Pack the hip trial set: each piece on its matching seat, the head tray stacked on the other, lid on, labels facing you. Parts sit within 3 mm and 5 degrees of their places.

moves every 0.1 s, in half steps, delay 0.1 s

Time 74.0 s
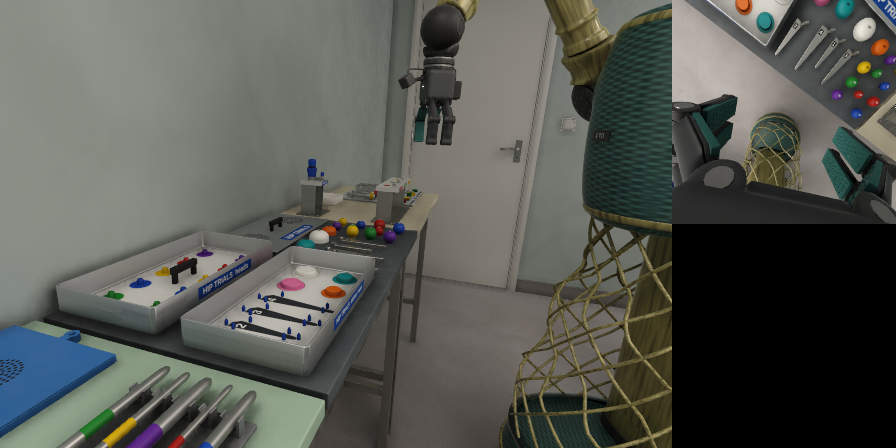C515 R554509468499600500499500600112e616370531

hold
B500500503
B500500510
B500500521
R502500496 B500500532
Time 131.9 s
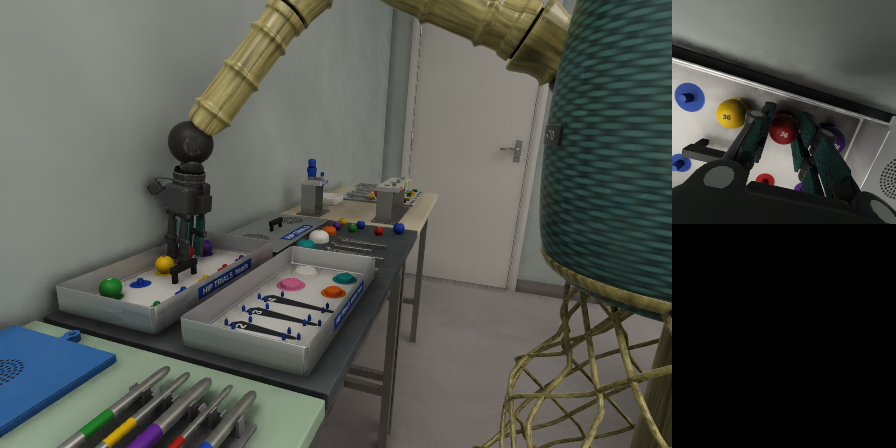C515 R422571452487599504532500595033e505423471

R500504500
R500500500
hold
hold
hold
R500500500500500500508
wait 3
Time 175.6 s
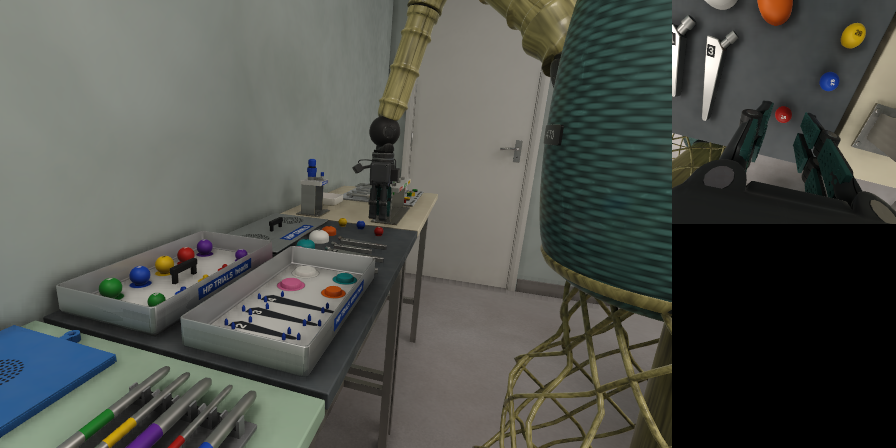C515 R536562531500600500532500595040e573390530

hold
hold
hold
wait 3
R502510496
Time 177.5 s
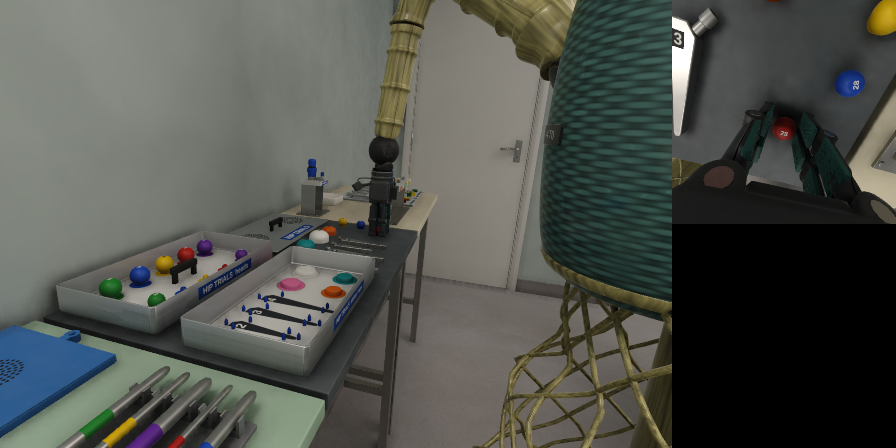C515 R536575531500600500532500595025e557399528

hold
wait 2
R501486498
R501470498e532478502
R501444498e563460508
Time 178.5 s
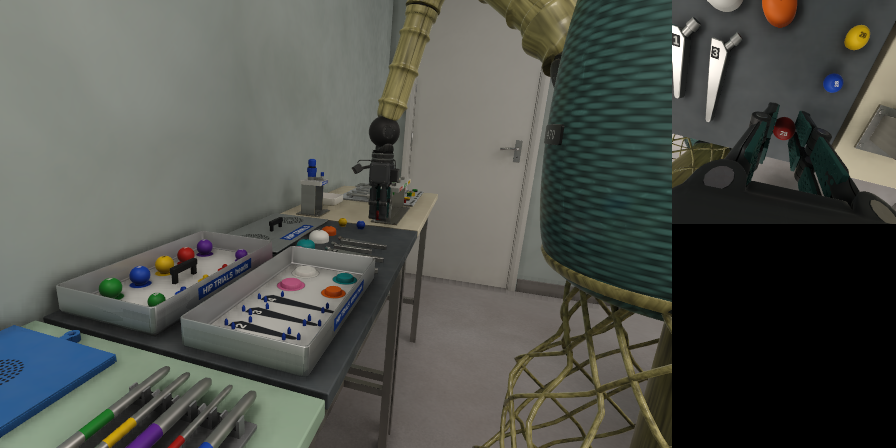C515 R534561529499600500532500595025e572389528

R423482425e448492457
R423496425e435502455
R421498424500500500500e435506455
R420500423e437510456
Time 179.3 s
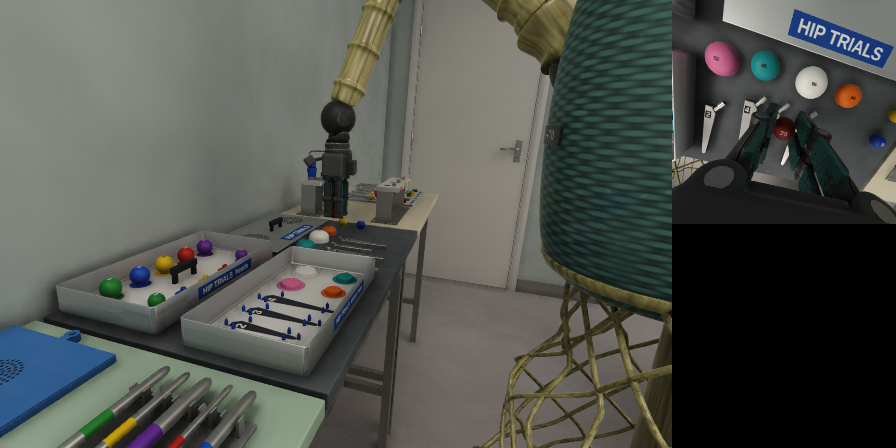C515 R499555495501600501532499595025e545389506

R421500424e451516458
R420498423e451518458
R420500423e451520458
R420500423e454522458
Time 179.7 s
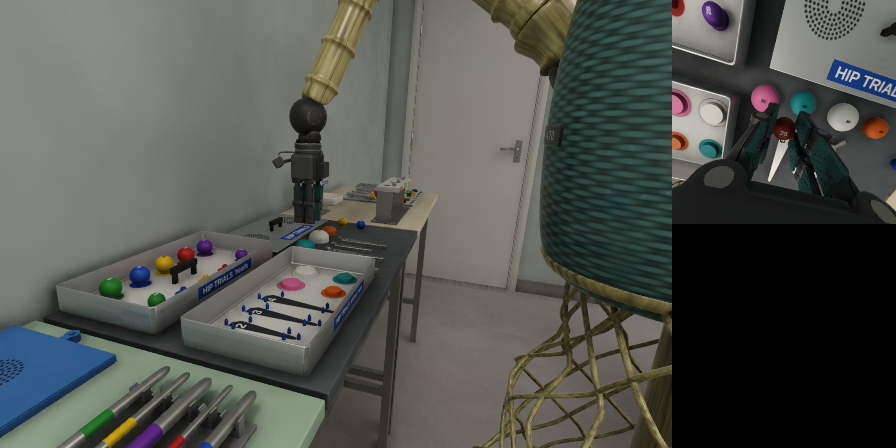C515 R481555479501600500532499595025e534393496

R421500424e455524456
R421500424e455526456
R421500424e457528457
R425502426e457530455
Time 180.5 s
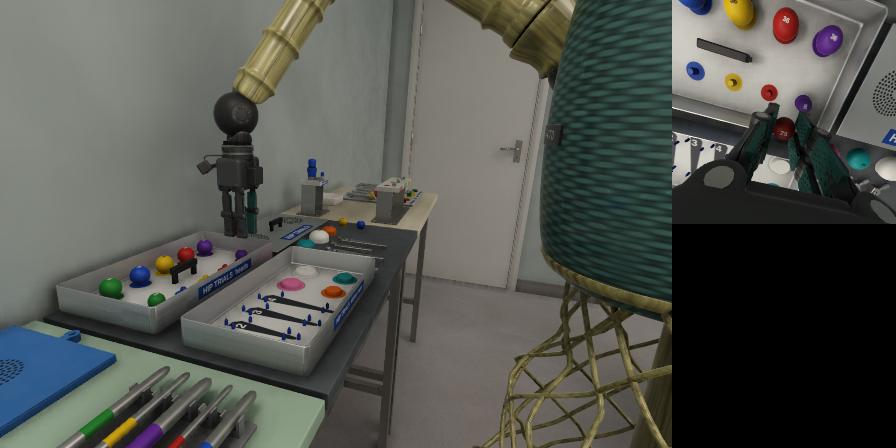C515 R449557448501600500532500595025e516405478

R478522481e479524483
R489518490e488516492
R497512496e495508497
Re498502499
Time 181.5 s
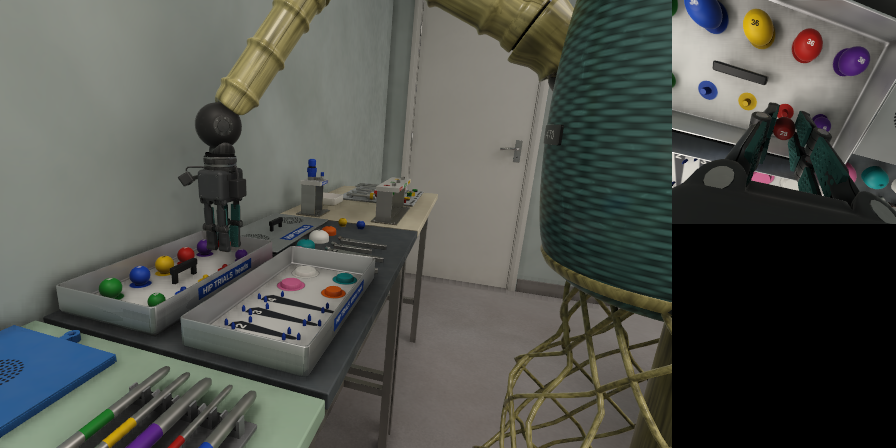C515 R445562444500600500532500595025e513410475

R500536500
R498542499
R500538500
R502526501
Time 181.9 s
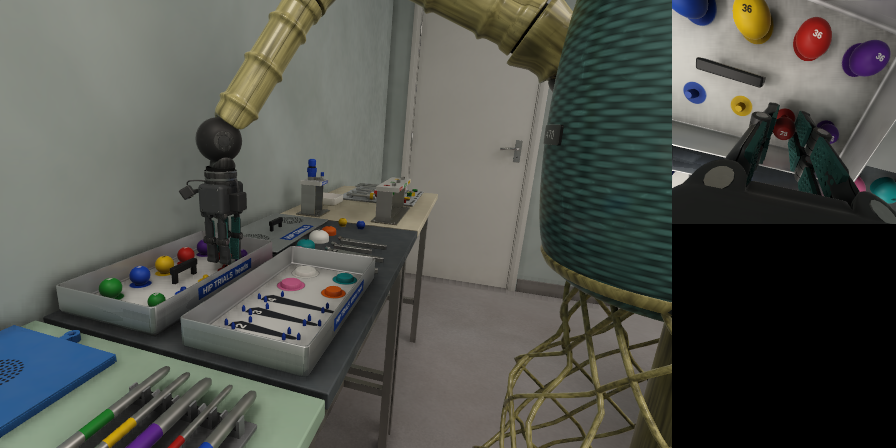C515 R445570444500600500532500595025e509415474

R502518501
R500510500
R500506500
hold
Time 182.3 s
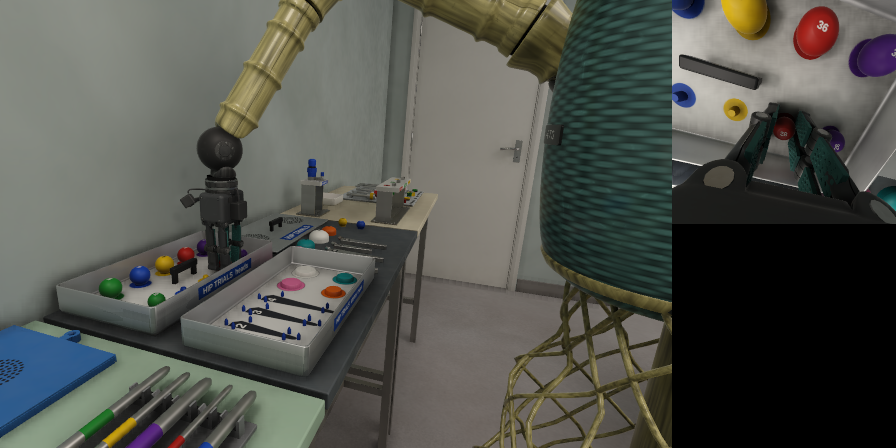C515 R445573444500600500532500595025e508417473

hold
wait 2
R501500498500500500508
Re500502504
R500500500
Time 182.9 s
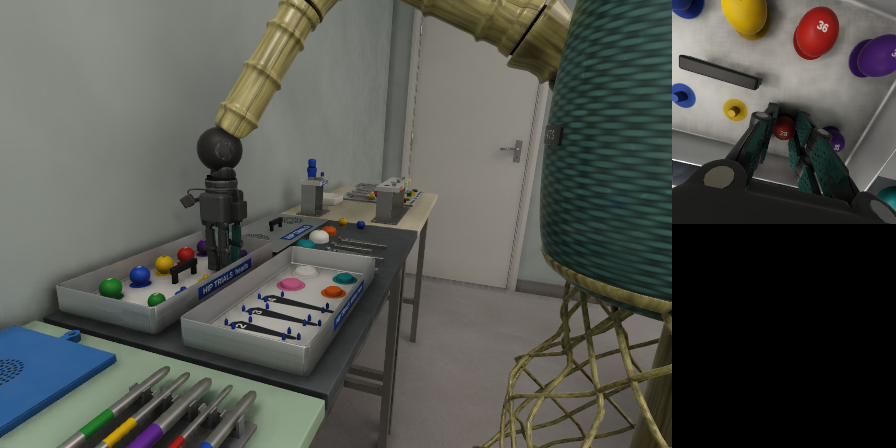C515 R445573444500600500532500595029e508417473

hold
hold
hold
R501488498
R500472500
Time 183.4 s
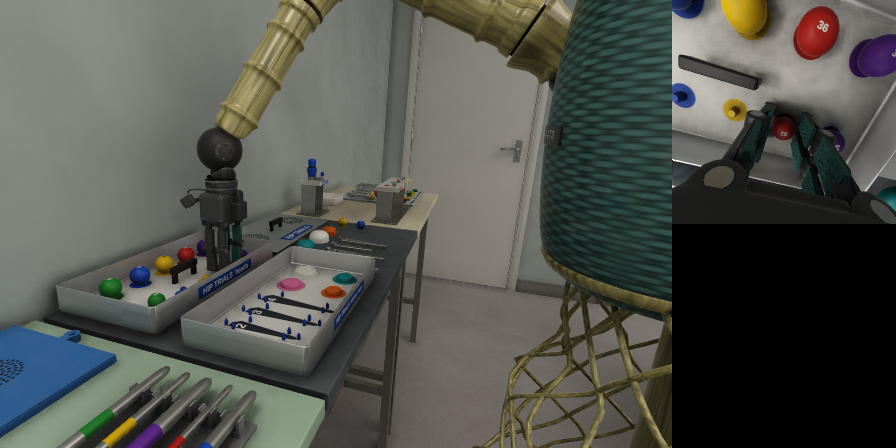C515 R445573444500600500532500595033e509416474

R502446501
R505430507500500500507
R522434537e542450538
R538452568e548456557
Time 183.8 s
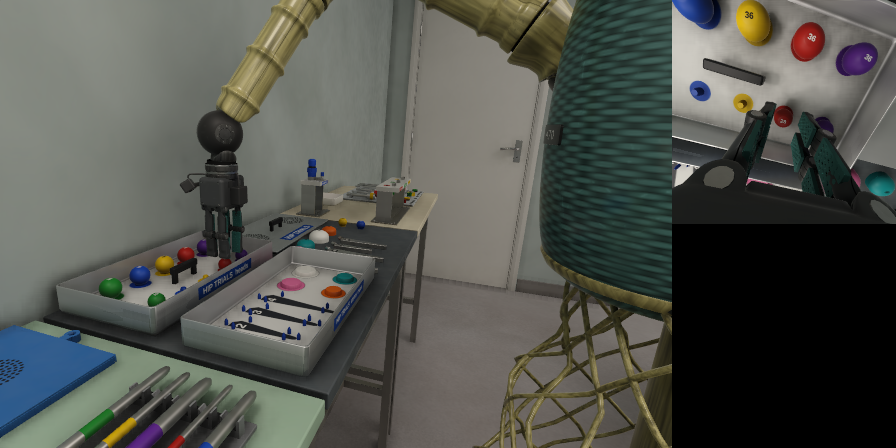C515 R446563445500600500532500595033e513410475

R549474586e546466565
R553488592e544476566
R554496591e542482565
R554498591e543486563
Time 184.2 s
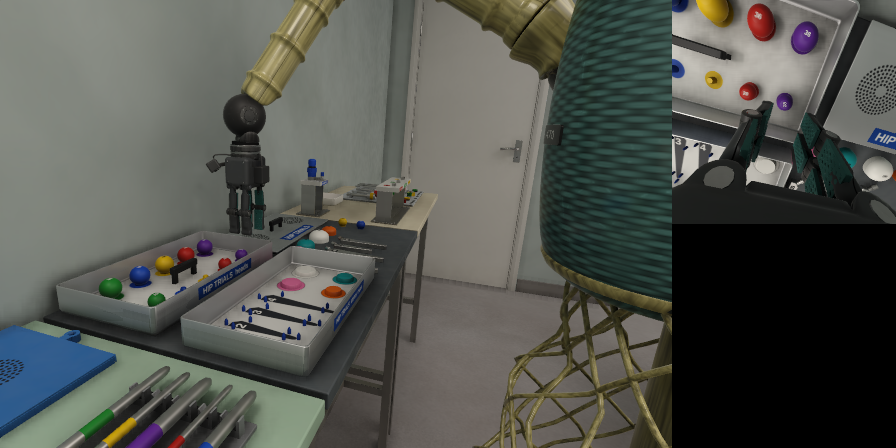C515 R457556464500600500532500595040e525401492

R553500592e544488561
R553500592e546490560
R555500593e548492561
R553500592e551492560
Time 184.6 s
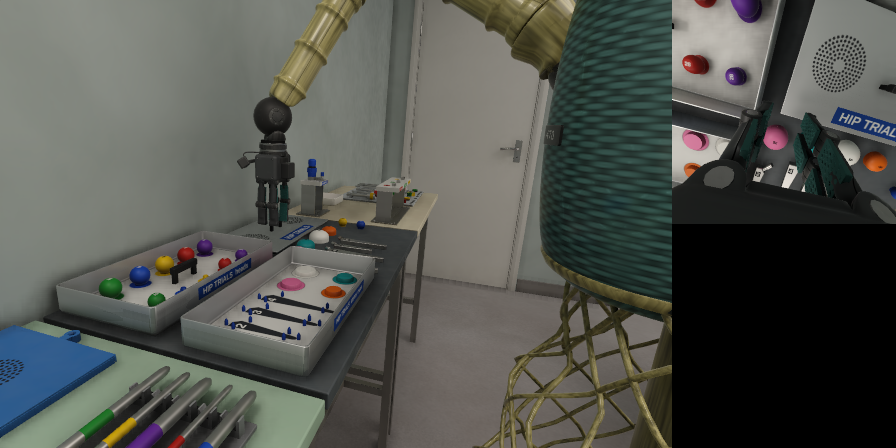C515 R468556484500600500532501595040e535399505

R554500591e551496560
R552500590e553496559
R553500592e554498558
R553498592e557500557
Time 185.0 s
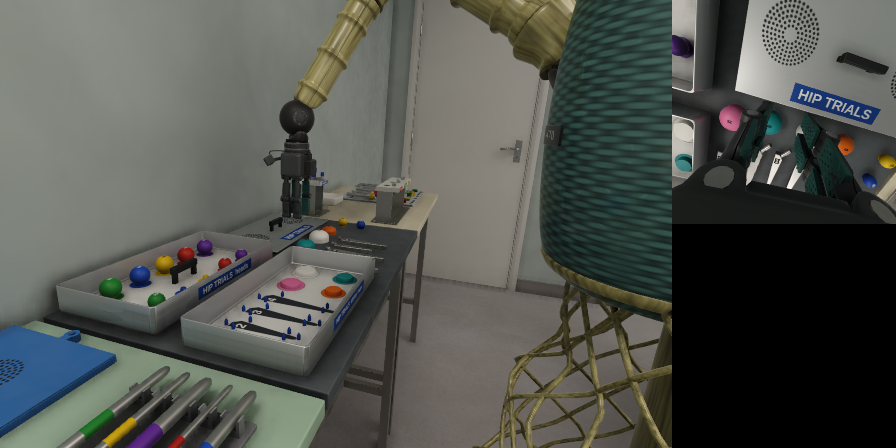C515 R480556504500600499532500595040e547398519

R554498591e561502557
R552500590e562504555
R554500591e563508553
R553500592e567508550
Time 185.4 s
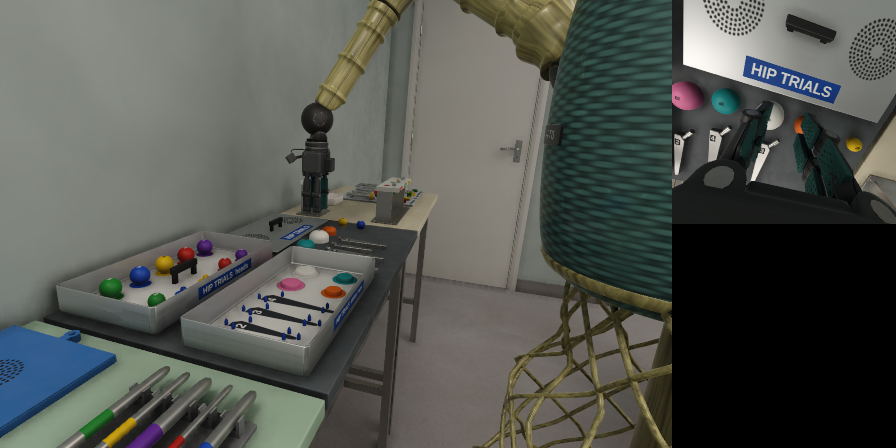C515 R491556524500600500532500595040e561399531

R553500592e568510548
R552502590e564512547
R547506583e556516541
R543514572e545520535
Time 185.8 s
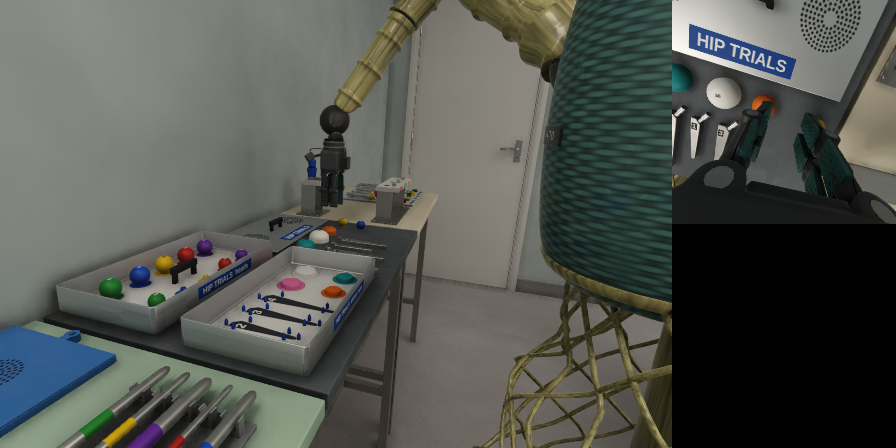C515 R503557544500600500532500595040e576403542

R532520553
R520524536
R509520518
R505514504
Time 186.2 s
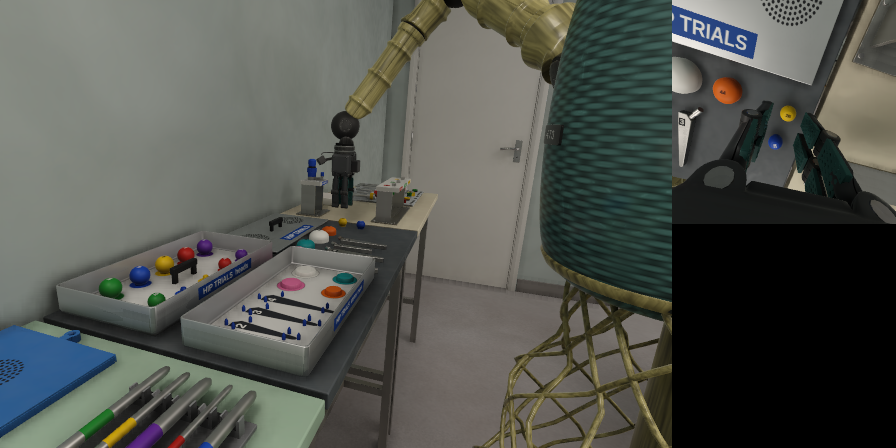C515 R509561555500600500532500595040e580407547

hold
hold
hold
hold
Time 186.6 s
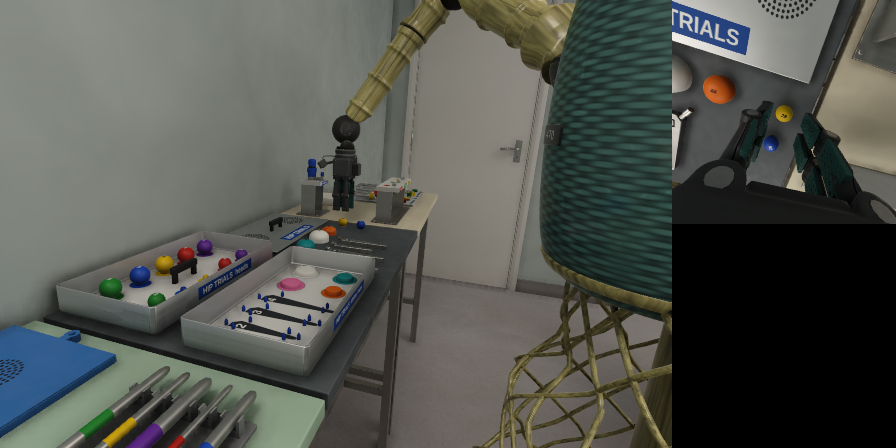C515 R509562555500600500532500595040e579407547

hold
R498510499
R498522499
R500538500
R500548500
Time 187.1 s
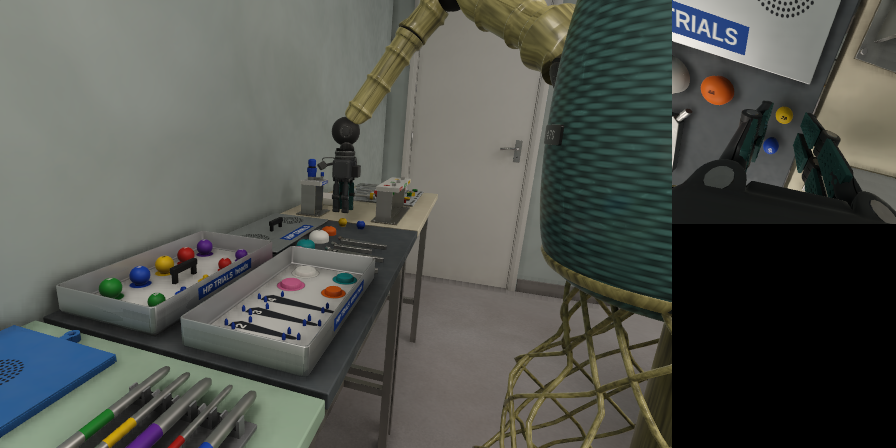C515 R509566555501600500532500595040e576410547

R500544500
R498532499e489524508
R499518497e496516507
R501510498e496508503
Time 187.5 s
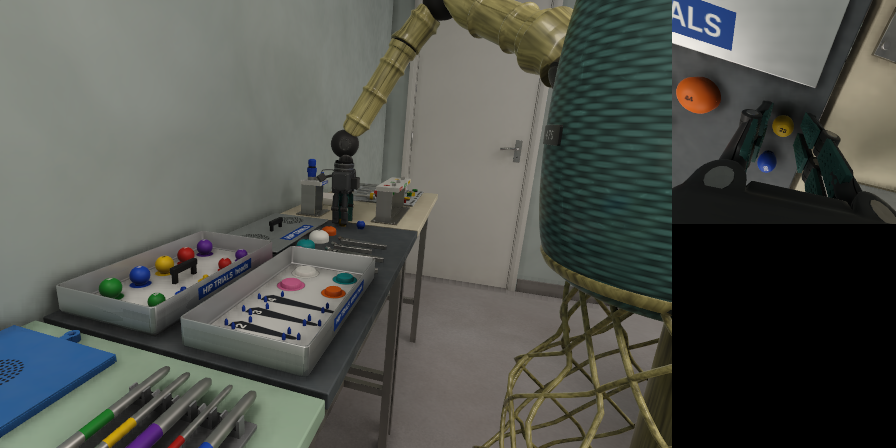C515 R509574555501600500532500595040e573415548

R501504498e497502501
hold
hold
R500498500499500502483
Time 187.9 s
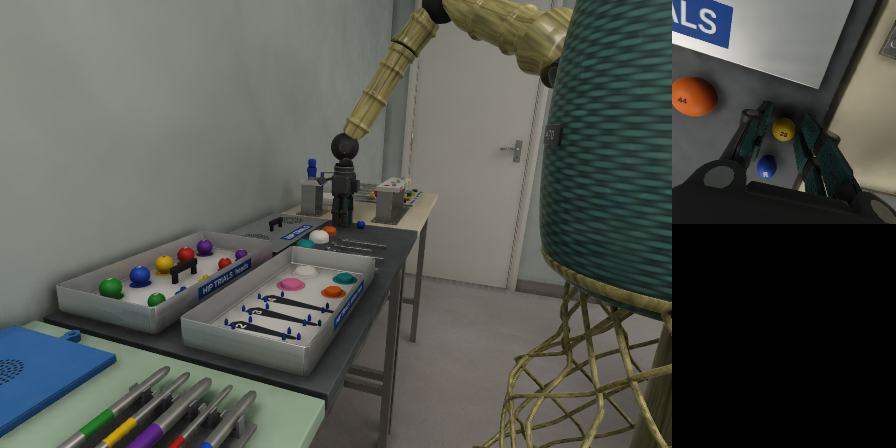C515 R509575555500600500532500595040e572416548

hold
hold
hold
hold
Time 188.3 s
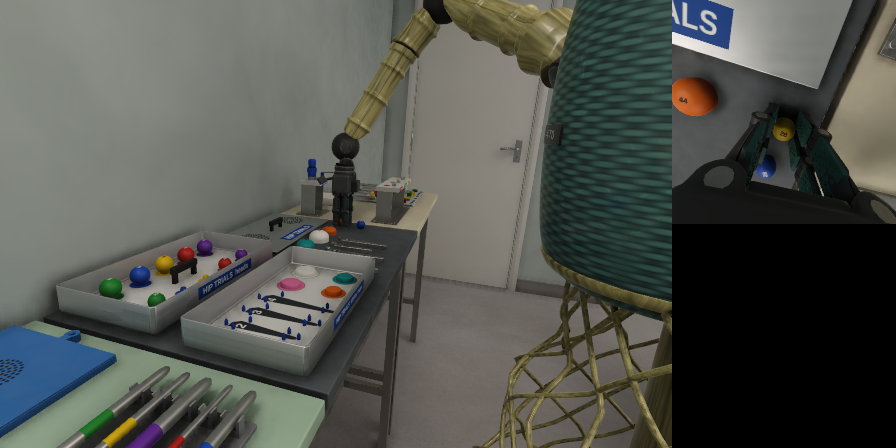C515 R509575555500600500532500595025e573416549

hold
R501486498
R501470498
R499446497
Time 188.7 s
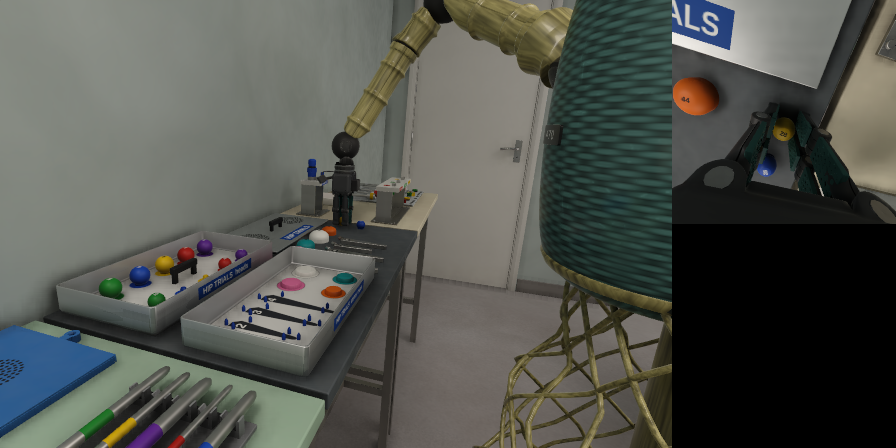C515 R509574555500600500532500595025e574415549

R497428492
R484424468
R471434441e491452464
R457458419501500498500e463464457
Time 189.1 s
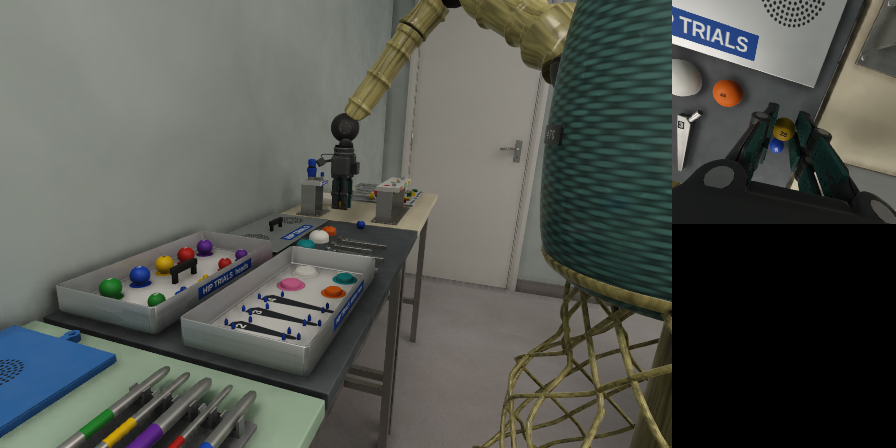C515 R506558549499600500532500595025e577403543

R451478409e445474453
R450494407e433484450
R450498407e433488450
R451500405e433490450
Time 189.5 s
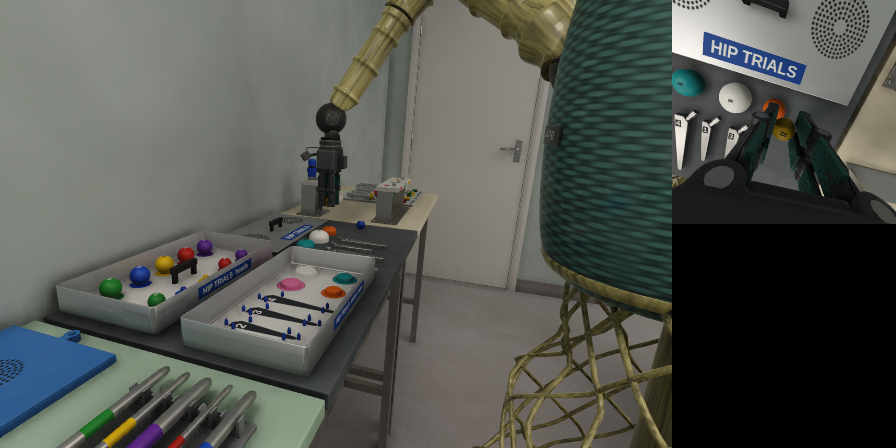C515 R495555530500600500532500595025e564399532

R447498403e435492446
R447498403e436494444
R449500404e440498444
R448498406e443498443
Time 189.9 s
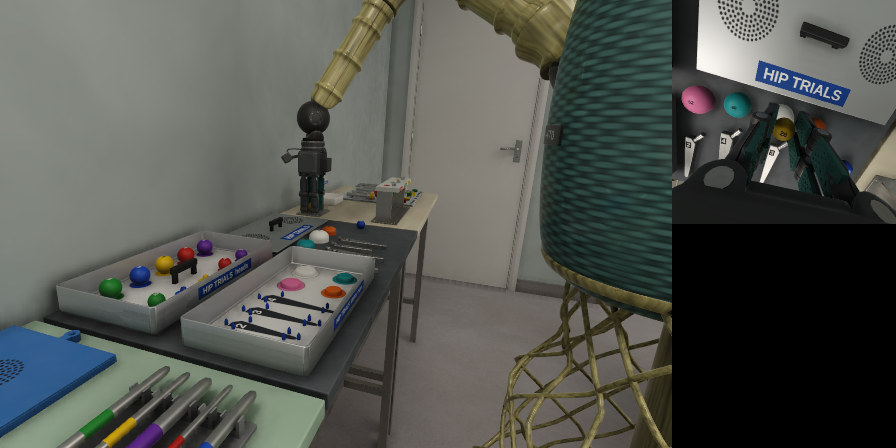C515 R484555509500600500532500595025e549397519

R450498407e444500442
R448498406e447502441
R450500407e448506442
R450498407e451506441
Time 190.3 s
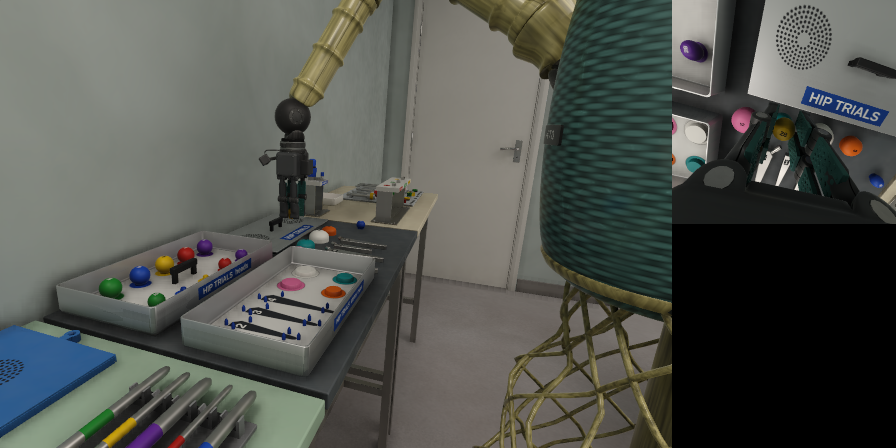C515 R472555489500600500532500595025e537397506

R450498407e453508441
R449500404e454510440
R448500406e456512439
R448498406e459514438
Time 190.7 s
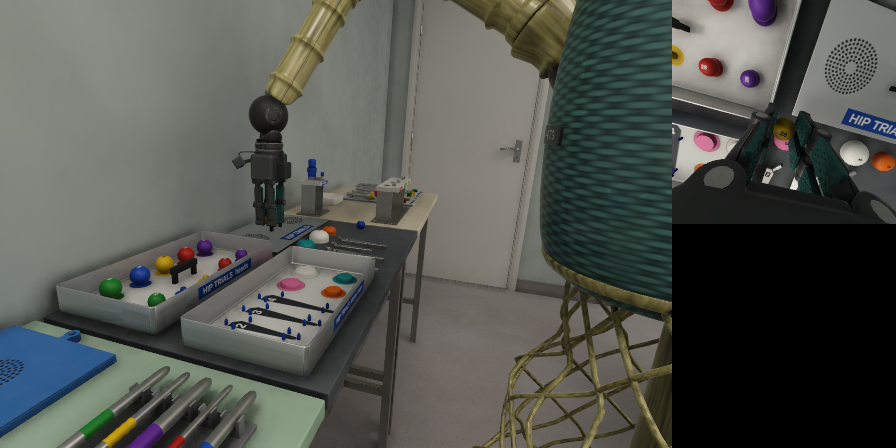C515 R461555468500600500532500595025e527399492

R450498407e460516440
R450498407e462518441
R450500407e463520440
R453504410e464524440
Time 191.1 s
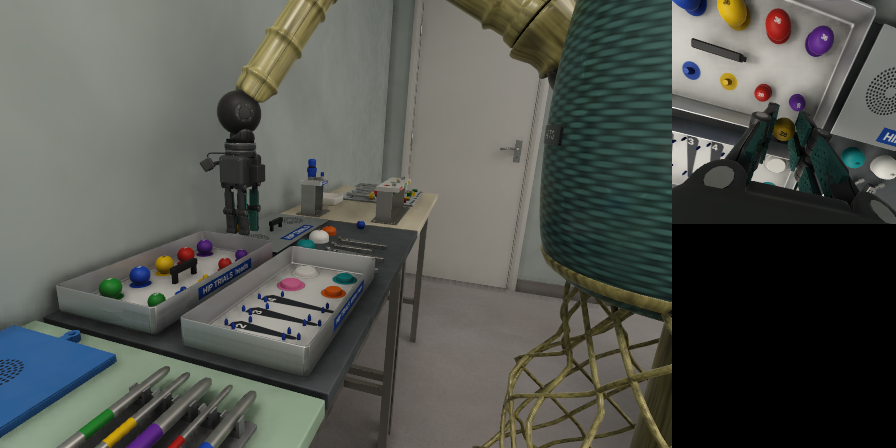C515 R450555448500600500532500595025e518403479

R454506416e467524444
R460512427e470526452
R466514441e474526458
R478520458e479524470
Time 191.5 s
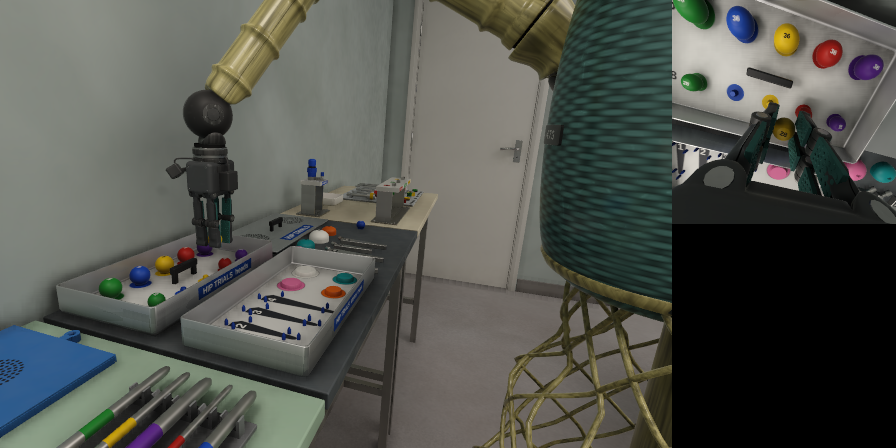C515 R441558432500600500532500595025e511409468

R487522476e485522481
R495518488e491514491
R499510497e495508497
Re497502501
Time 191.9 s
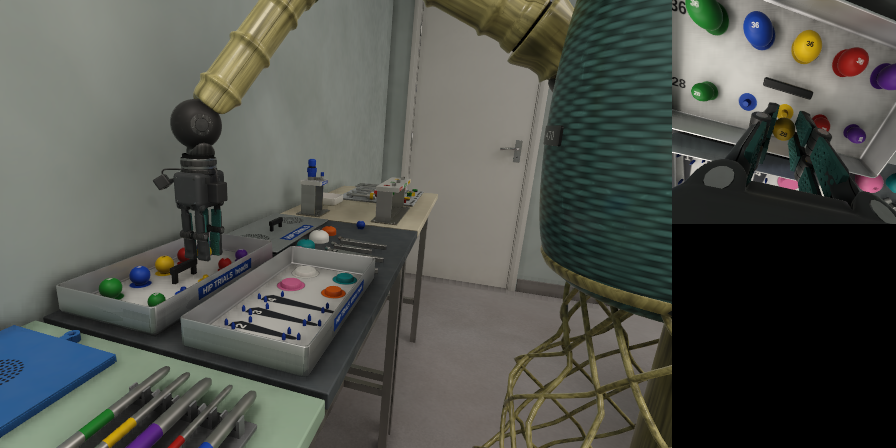C515 R440561429500600500532500595025e509412465

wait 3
R500500500
hold
hold
R502510501
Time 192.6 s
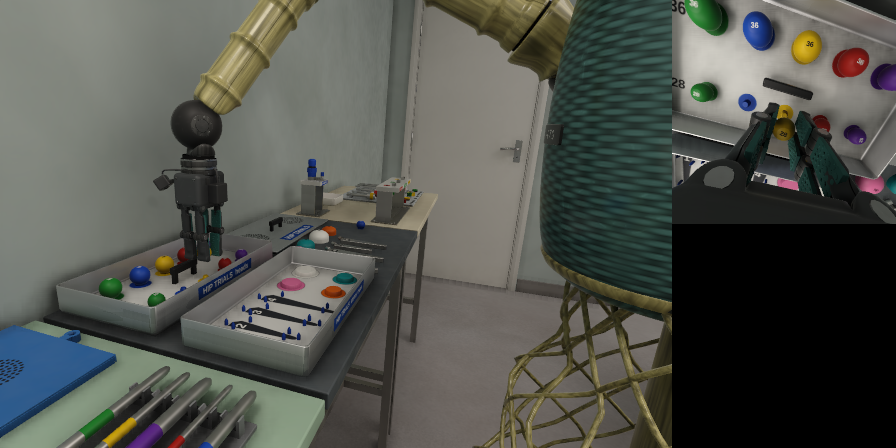C515 R440562429500600500532500595025e509412465

R502524501
R502536501
R502542501
R500538500
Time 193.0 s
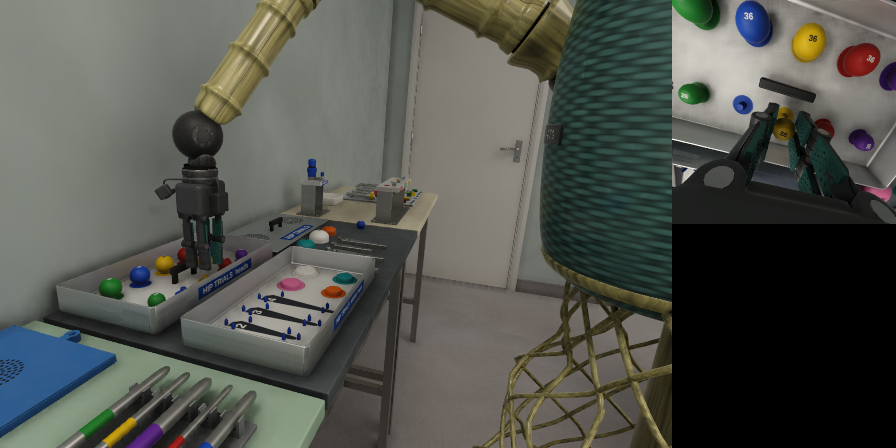C515 R440569429500600500532500595025e506416464

R500526500502500501500
R501518498
R500512500
hold
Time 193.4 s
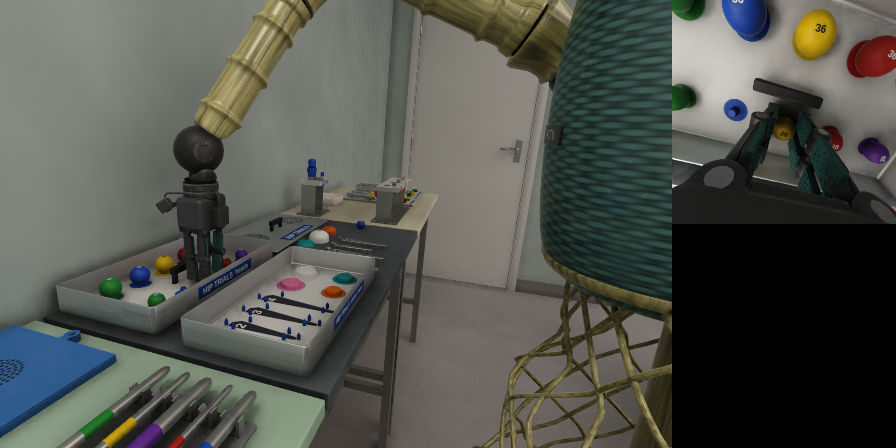C515 R440573429500600500532500595025e505419462

hold
R502500501
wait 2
R500500500500500500508
hold
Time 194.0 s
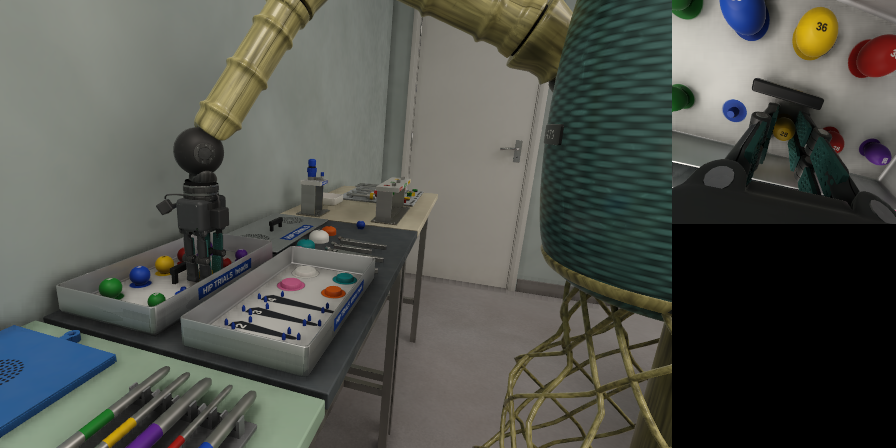C515 R440573429500600500532500595025e505419462

hold
hold
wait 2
R500486500e505494512
R500470500
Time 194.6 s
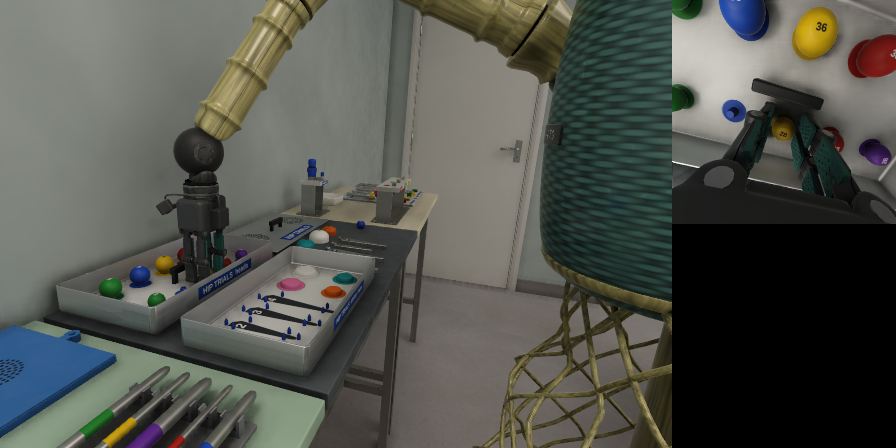C515 R440573429500600500532500595033e505419462

R502444501
R508426506500500500507
R527432535
R549454568
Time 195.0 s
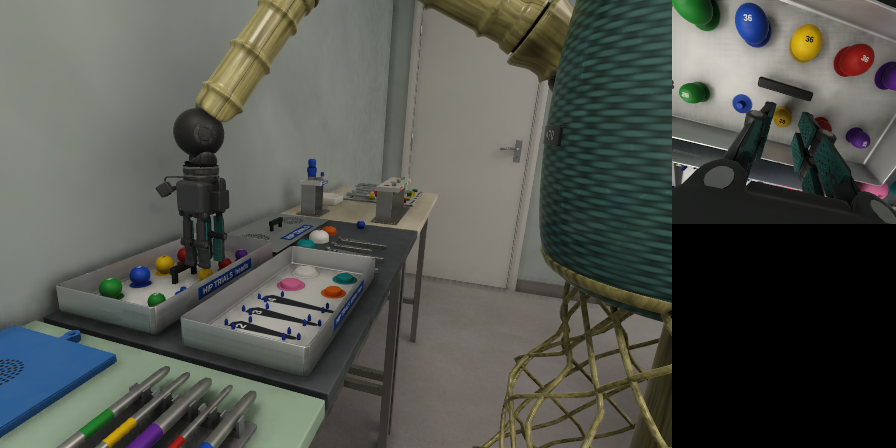C515 R440563430499600500532500595033e509412465

R560476587e543460568
R562490592
R563498591
R564498589
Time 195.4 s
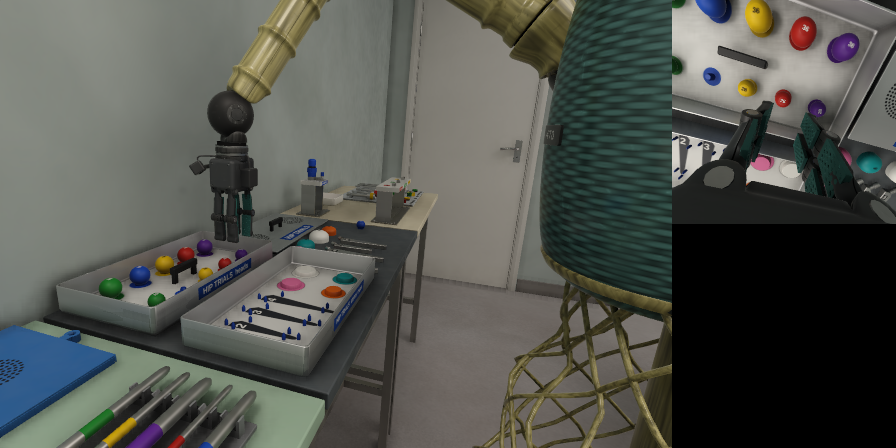C515 R452556447499600500532500595040e518402477

R564500589
R564500591e544484566
R564500593e546486569
R564498593
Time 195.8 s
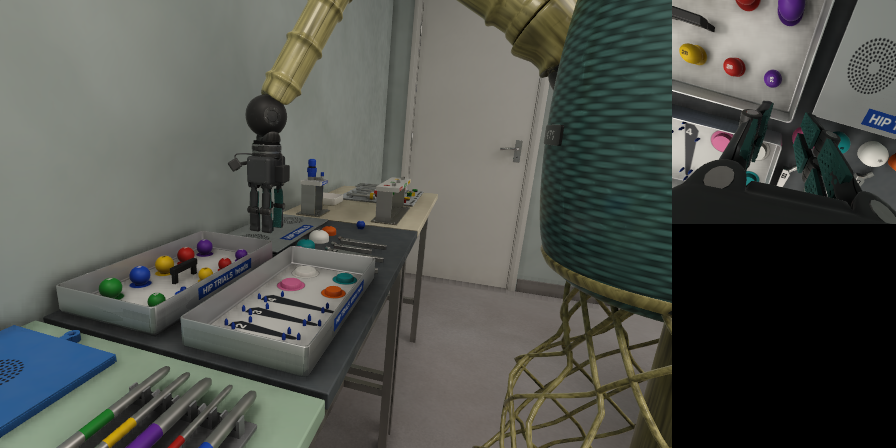C515 R468556469499600500532500595040e530396494

R563498591
R564500589501500498500
R564500589
R563500591e556494563
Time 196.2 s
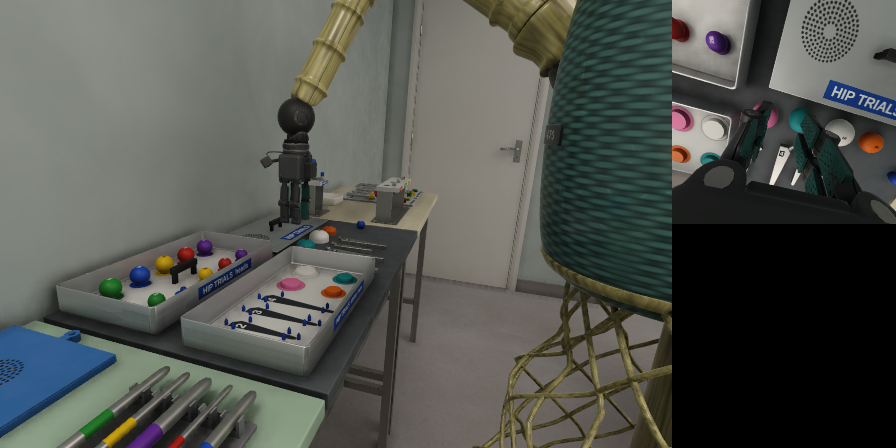C515 R481556489499600500532500595040e541394507

R563500591
R563498591
R564498589
R563498591e569502560
